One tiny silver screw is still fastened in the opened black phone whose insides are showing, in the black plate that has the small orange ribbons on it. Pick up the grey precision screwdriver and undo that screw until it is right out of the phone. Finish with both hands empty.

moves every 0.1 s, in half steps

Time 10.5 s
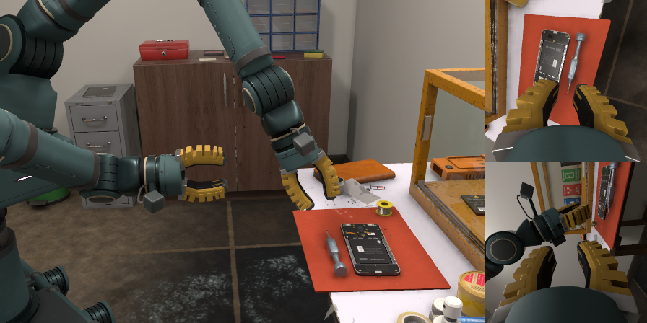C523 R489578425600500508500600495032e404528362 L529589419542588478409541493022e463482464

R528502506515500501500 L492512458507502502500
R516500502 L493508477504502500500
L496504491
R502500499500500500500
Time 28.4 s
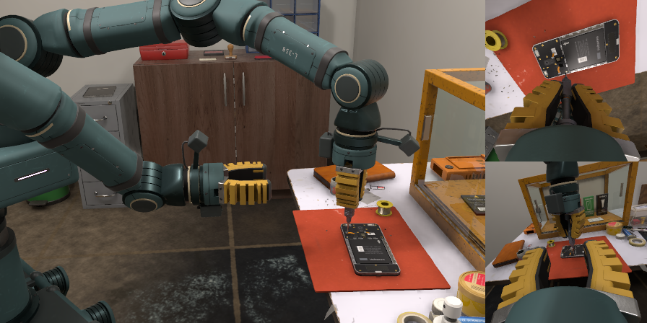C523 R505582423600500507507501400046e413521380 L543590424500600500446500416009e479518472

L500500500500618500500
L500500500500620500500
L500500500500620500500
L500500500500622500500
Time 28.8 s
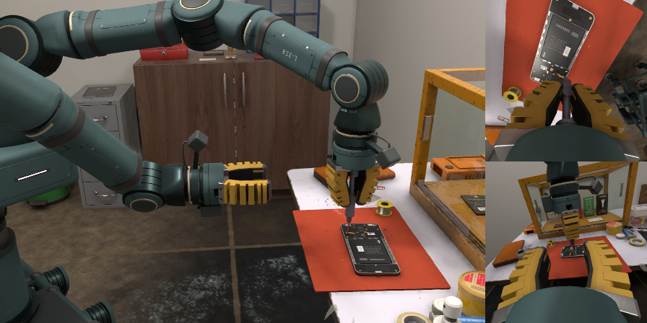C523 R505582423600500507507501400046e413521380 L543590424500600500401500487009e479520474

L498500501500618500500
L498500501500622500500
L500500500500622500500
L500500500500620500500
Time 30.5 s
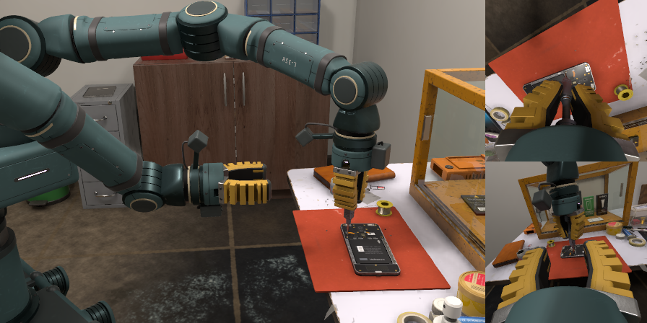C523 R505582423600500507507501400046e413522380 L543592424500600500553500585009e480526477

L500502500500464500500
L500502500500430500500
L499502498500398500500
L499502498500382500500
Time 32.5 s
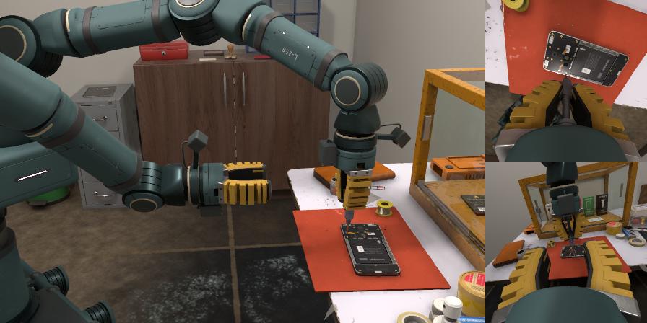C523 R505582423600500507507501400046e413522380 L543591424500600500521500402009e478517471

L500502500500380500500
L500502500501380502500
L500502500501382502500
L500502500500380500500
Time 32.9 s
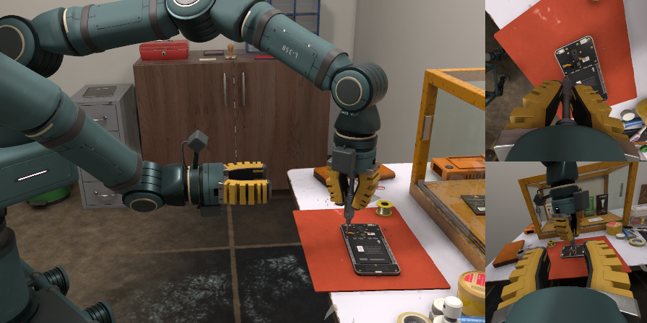C523 R505582423600500507507501400046e413522380 L543591424500600500589500453009e478515469

L498502501500382500500e494482483
L498502501500382500500
L499502498502384499500
L500502500500406500500
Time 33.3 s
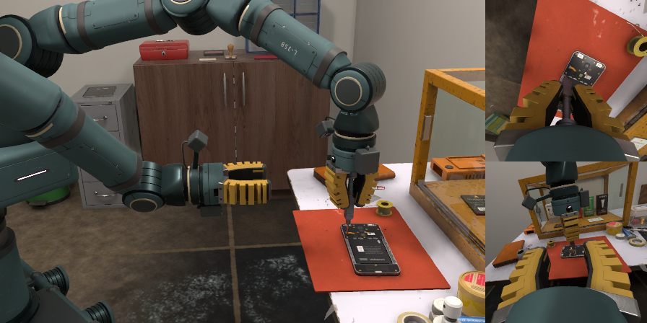C523 R505582423600500507507501400046e413522380 L543591424500600500593500536009e476512465

L500500500500432500500
L500498500500470500500
L500494500500508500500
L502492499500558500500
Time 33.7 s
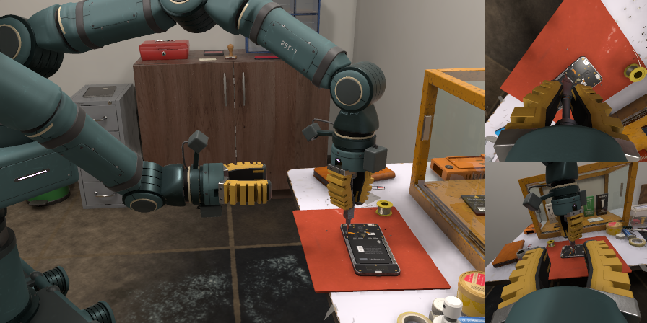C523 R505582423600500507507501400046e413522380 L543591424500600500582500558009e476511465

L503494501500598500500
L503500501500618500500
L500500500500620500500
L500500500500622500500
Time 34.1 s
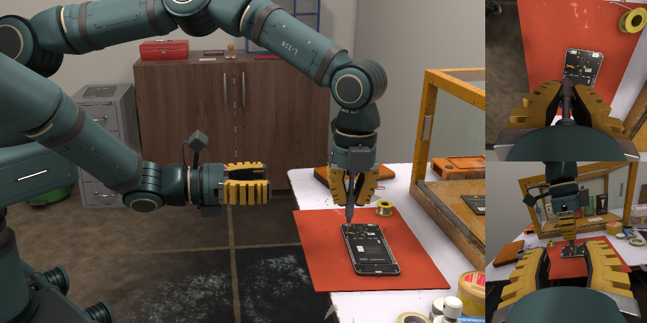C523 R505582423600500507507501400046e413522380 L543591424500600500599500484009e477513468

L500498500500622500500
L502500499500622500500
L501500497500622500500
L500502500500620500500
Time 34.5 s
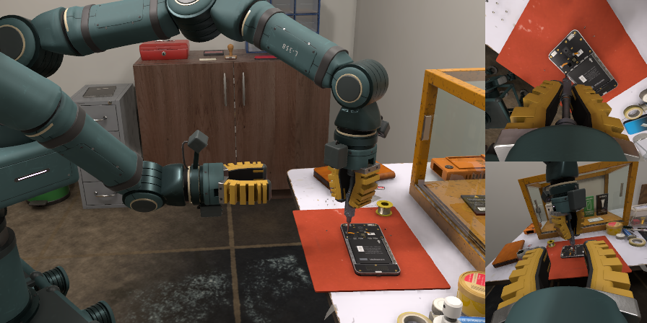C523 R505582423600500507507501400046e413522380 L544590424500600500551500414009e478516470

L500500500500622500500
L500500500500620500500
L500500500500622500500
L499500498500620500500
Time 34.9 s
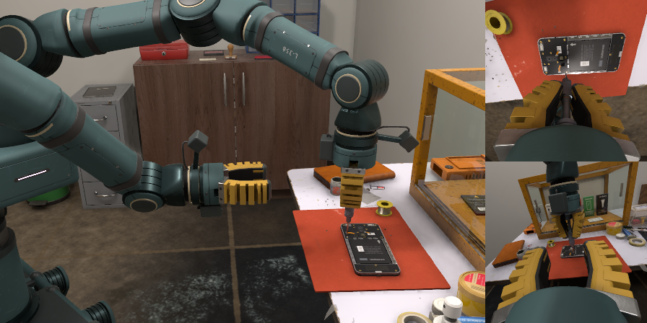C523 R505582423600500507507501400046e413522380 L544590424500600500465500406009e479518472

L499500498500622500500
L500500500500620500500
L500500500500622500500
L500500500500624500500
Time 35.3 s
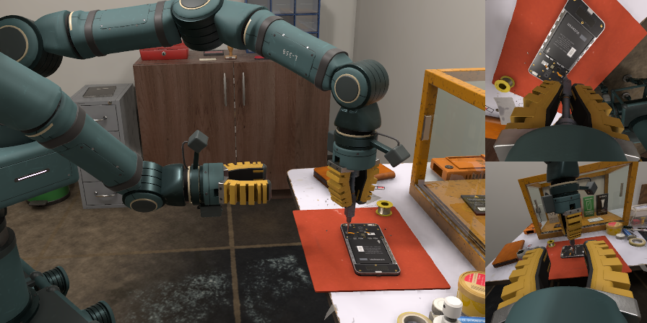C523 R505582423600500507507501400046e413522380 L543590424500600500406500467008e479520474

L499500498500622500500
L498500501500620500500
L498500501500620500500
L500500500500620500500
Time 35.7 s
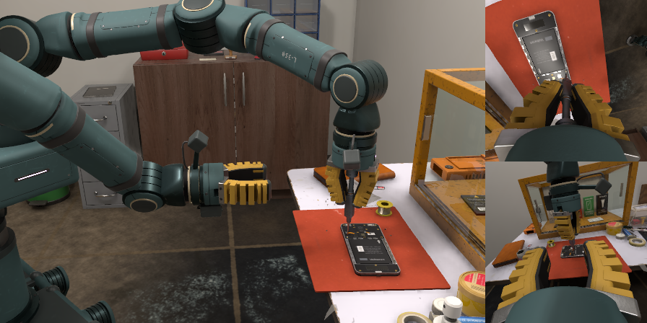C523 R505582423600500507507501400046e413522380 L543590424500600500414500551008e479522476

L500500500500622500500
L500500500500622500500
L498500501501622502500
L500500500500622500500
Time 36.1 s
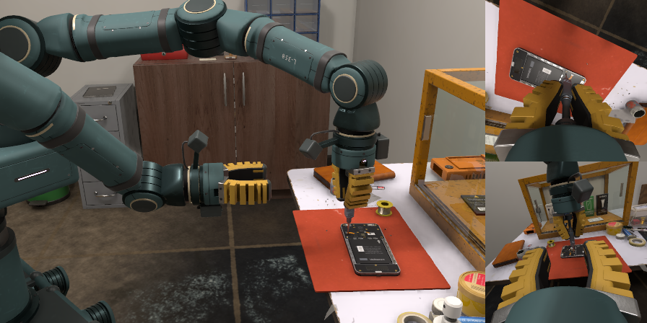C523 R505582423600500507507501400046e413522380 L543590424500600500485500599008e480524477

L501500502500620500500
L501498502500596500500
L500500500500570500500
L499500498500538500500
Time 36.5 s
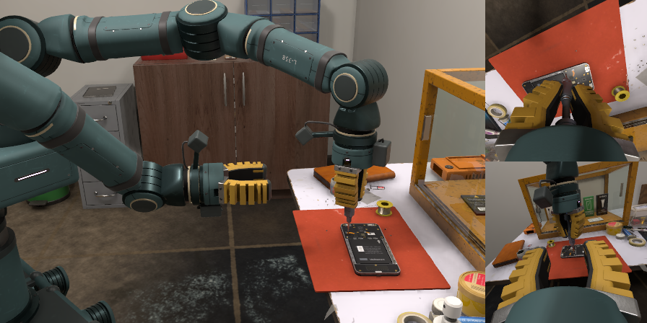C523 R505582423600500507507501400046e413522380 L543590424500600500553500585008e480526478

hold
hold
L500500500500500500500
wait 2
L498506501
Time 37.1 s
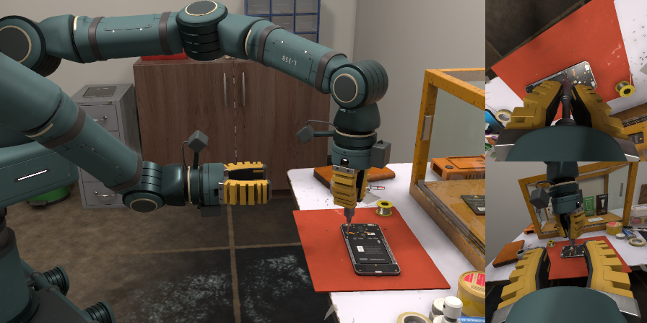C523 R505582423600500507507501400046e413522380 L543590424500600500558500581008e480526477

L498510501500498500500
L498508501500484500500
L500502500500462500500
L500502500500428500500
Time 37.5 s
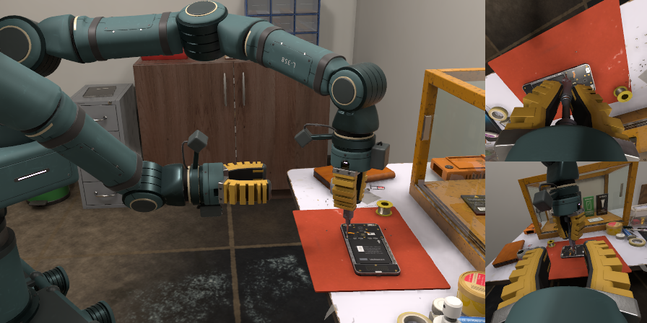C523 R505582423600500507507501400046e413522380 L543591424500600500547500588009e480526478

L501502497501398502500
L501502497500384500500
L501502497500382500500
L500502500500382500500
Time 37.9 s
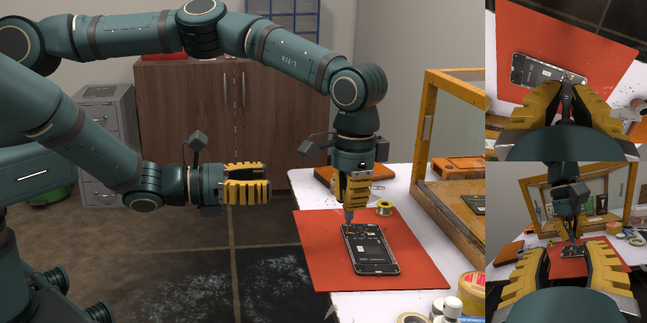C523 R505582423600500507507501400046e413522380 L543591423500600500470500596009e480525476

L502502499500382500500
L502502499500380500500
L502502499500382500500
L501502502500378500500e498484490
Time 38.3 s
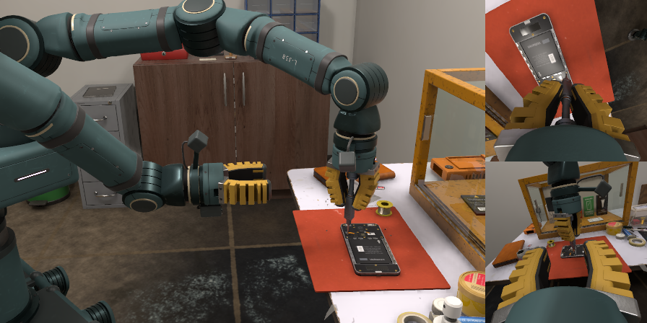C523 R505582423600500507507501400046e413522380 L543591423500600500408500539009e479523475

L501502502500382500500
L503502501500382500500
L503502501500382500500
L501502502500380500500
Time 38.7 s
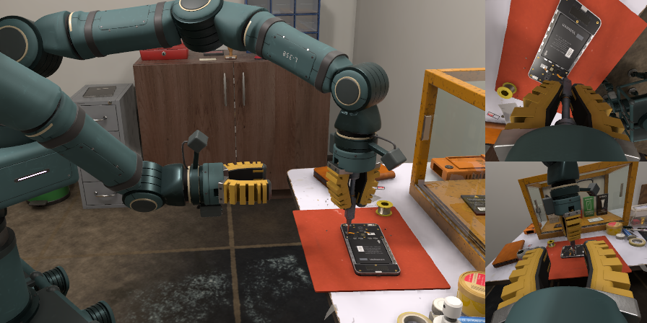C523 R505582423600500507507501400046e413522380 L544591424500600500411500455009e479520473

L500502500500380500500
L500502500500382500500
L501502502500380500500
L501502502500382500500
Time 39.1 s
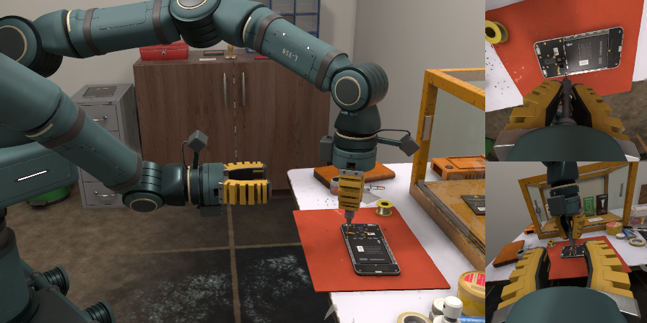C523 R505582423600500507507501400046e413522380 L544591424500600500476500403009e478518472

L501502502500380500500
L500502500500378500500
L498502501500380500500
L498502501500382500500
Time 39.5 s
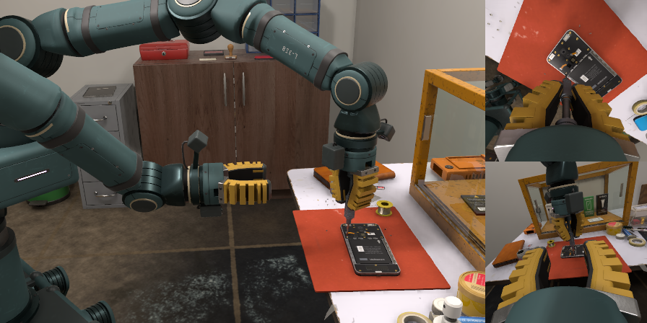C523 R505582423600500507507501400046e413522380 L544591424500600500558500419009e478516470

L498502501500380500500
L499502498501380502500
L499502498501382502500
L499502498500380500500
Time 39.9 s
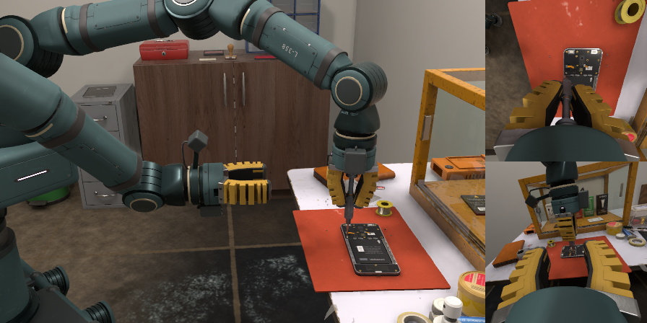C523 R505582423600500507507501400046e413522380 L543591424500600500600500493009e477514468

L498502501500386500500
L498502501500402500500
L500500500500432500500
L500498500500470500500
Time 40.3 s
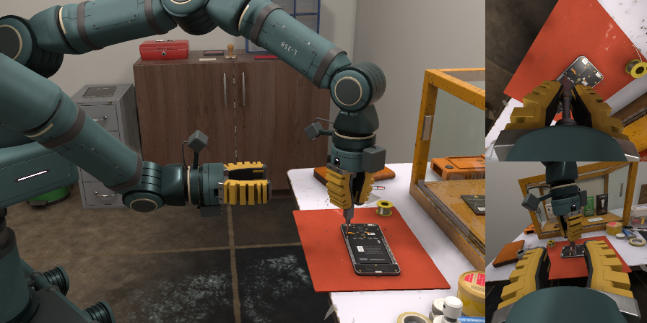C523 R505582423600500507507501400046e413522380 L543591424500600500582500558009e476512466

L500494500500508500500
L500492500500558500500
L502494499500598500500
L503500501500616500500
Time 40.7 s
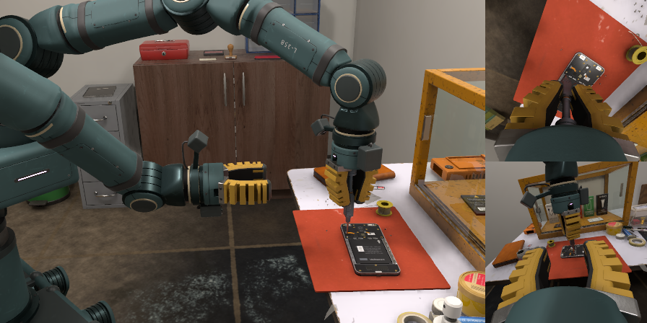C523 R505582423600500507507501400046e413522380 L543590424500600500596500527009e477512467

L503500501500622500500e504508509
L503498501500624500500
L502498499500622500500
L500502500500622500500
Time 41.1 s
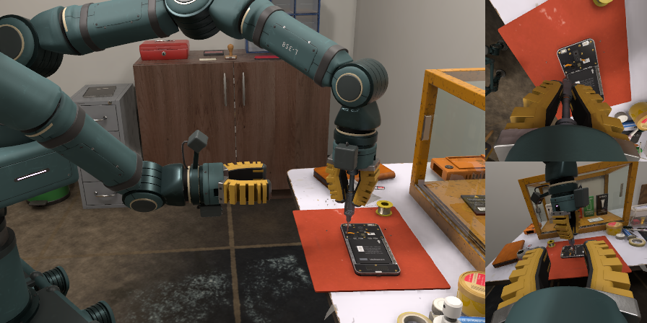C523 R505582423600500507507501400046e413522380 L543590424500600500581500442008e477514469

L502502499500620500500
L500500500500620500500
L501498497500622500500
L501500497500624500500
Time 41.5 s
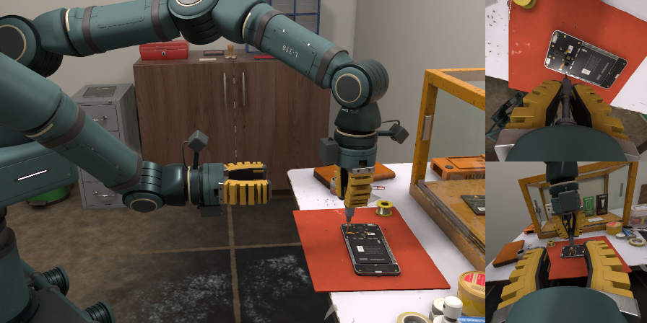C523 R505582423600500507507501400046e413522380 L544590424500600500507500400008e478517471

L499500498500620500500
L499500498498622501500
L499500498498624501500
L500500500500620500500
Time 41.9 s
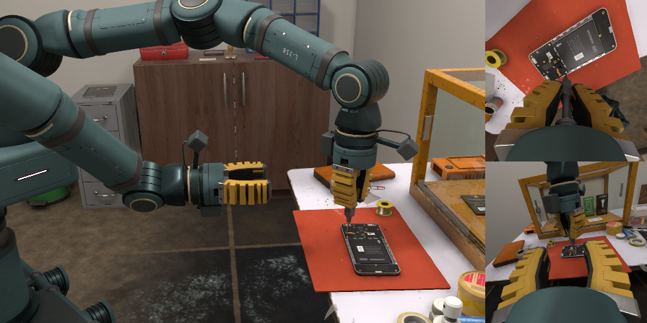C523 R505582423600500507507501400046e413522380 L544590424500600500428500431008e479520473

L499500498500620500500
L499500498500620500500
L498500501500620500500
L498500501500620500500
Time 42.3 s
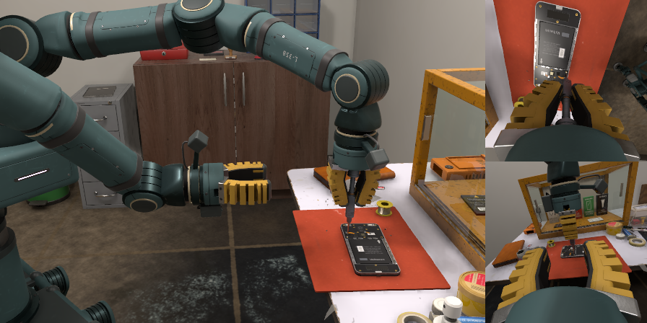C523 R505582423600500507507501400046e413522380 L543590423500600500401500511008e479522475

L498500501500624500500
L498500501500622500500
L498500501500622500500
L498500501500622500500
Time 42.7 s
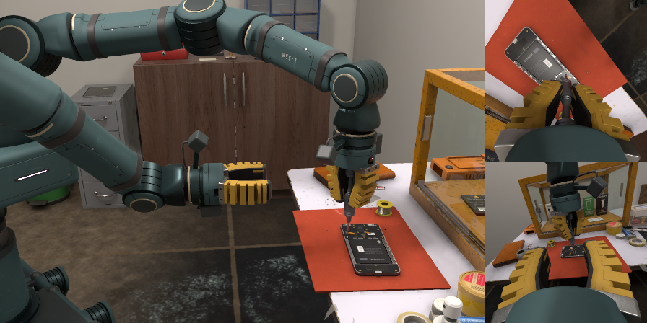C523 R505582423600500507507501400046e413522380 L543590424500600500446500584008e480523476

L500500500500622500500
L500500500500622500500
L501500502500618500500
L501500502500596500500
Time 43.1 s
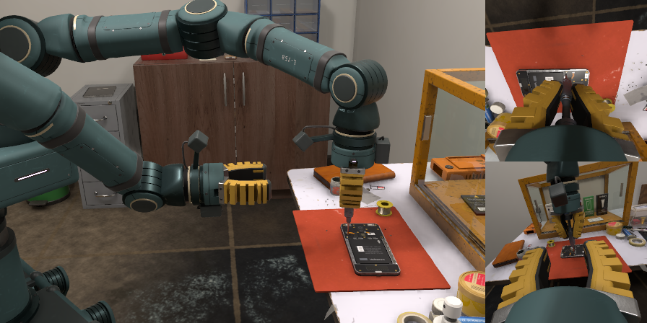C523 R505582423600500507507501400046e413522380 L543590424500600500529500596008e480525477

L501500502500572500500
L500500500500538500500
hold
L499500498500502500500
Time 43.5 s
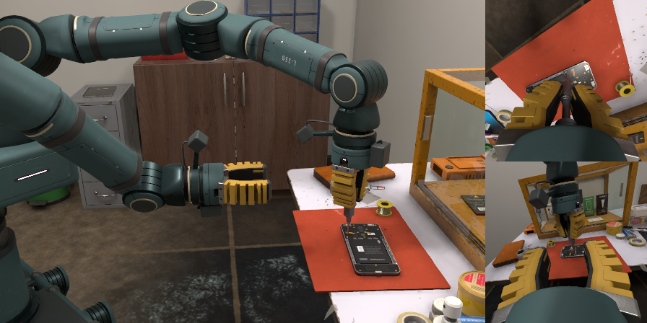C523 R505582423600500507507501400046e413522380 L543590424500600500559500581008e480526478

hold
L500500500
L500504500
L500510500501496502500
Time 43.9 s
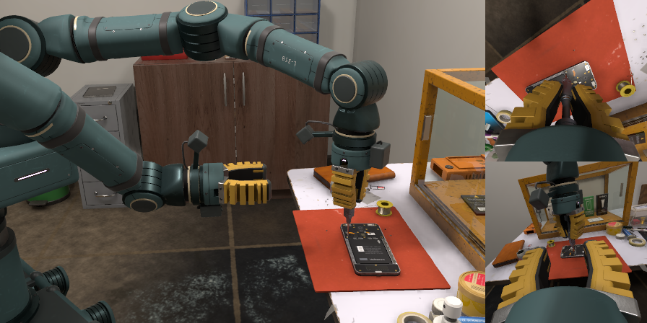C523 R505582423600500507507501400046e413522380 L543591424500600500559500581008e480526478

L500508500501482502500
L499502498500462500500
L500502500500430500500
L499502498500400500500
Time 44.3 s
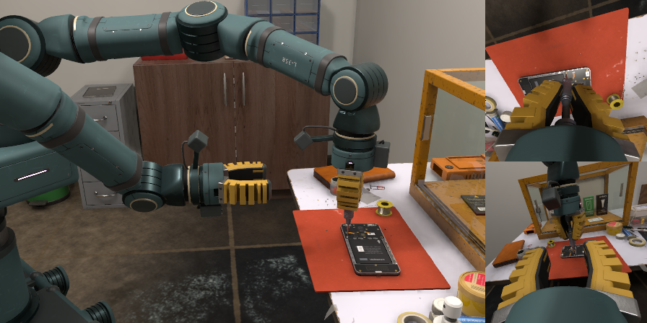C523 R505582423600500507507501400046e413522380 L543591424499600500525500597009e480526477

L499502498500382500500
L499502498500382500500
L502502499500382500500
L502502499500380500500
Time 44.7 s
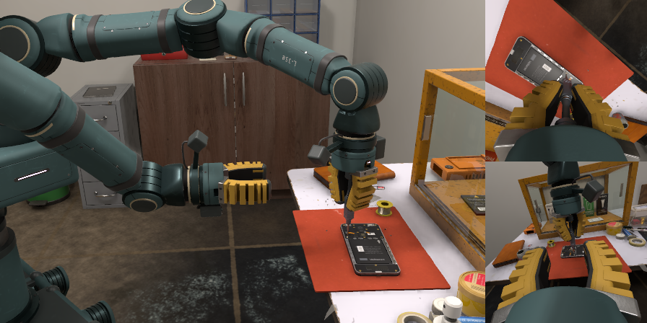C523 R505582423600500507507501400046e413522380 L543591423500600500443500582009e480524476

L502502499500382500500
L502502499500380500500
L503502501500378500500
L503502501500378500500
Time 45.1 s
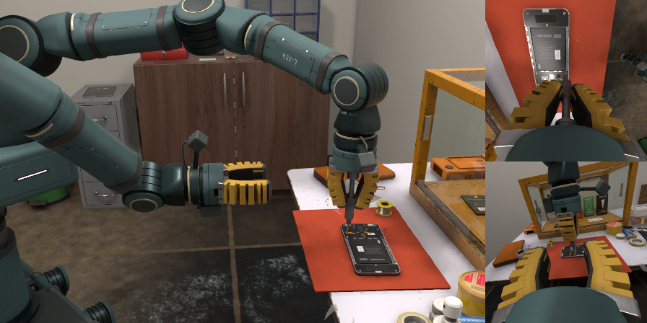C523 R505582423600500507507501400046e413522380 L543591423500600500400500509009e479523475

L503502501500382500500e495486493
L501502502500380500500
L501502502500382500500
L501502502500380500500
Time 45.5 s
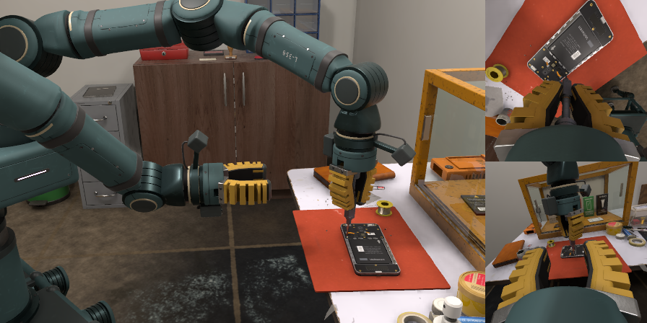C523 R505582423600500507507501400046e413522380 L544591424500600500429500430009e479520473

L501502502500380500500
L500502500500380500500
L500502500500378500500
L500502500500380500500
